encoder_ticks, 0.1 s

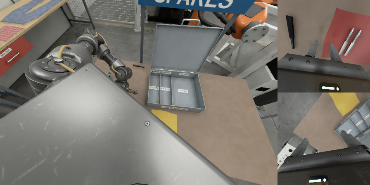R joints 151 36 -128 125 -66 40 171, 408 -275 1317, 0 0 -100, 0 100 0, 110. L joints 62 53 -116 132 -61 -44 -79, 248 320 874, 0 0 -100, -87 -50 0, 39. Torso joints 883. Base. Head 42 62. Camera 98 44 1560, 35 31 -88, 67 -74 0
3766,2459,589,3469,1302,2501,3993,110,2758,2653,730,3550,1351,1553,1151,39,883,0,0,2048,2526,2752

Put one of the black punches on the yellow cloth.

3766,2457,591,3470,1303,2501,3996,110,2792,2696,762,3479,1374,1645,1042,41,883,0,0,2048,2526,2752
